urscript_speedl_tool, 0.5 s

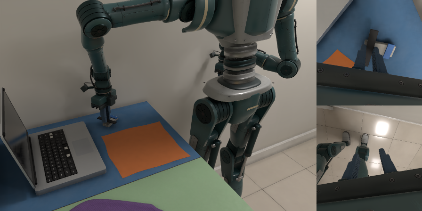R 337 594 1285, 0 100 0, 64 0 77, 44. L -223 611 965, -1 100 0, 46 1 89, 15. Base. Camera 1426, 0 49 87, 100 0 0

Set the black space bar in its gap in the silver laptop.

speedl(in_tool([0.000, 0.000, 0.000, 0.00, 0.00, 0.00]), a=5) # right
rq_move(152) # right
speedl(in_tool([0.004, -0.157, -0.066, 0.00, 0.01, 0.46]), a=5) # left
rq_move(254) # left
set_base([0.000, 0.000, 0.000])
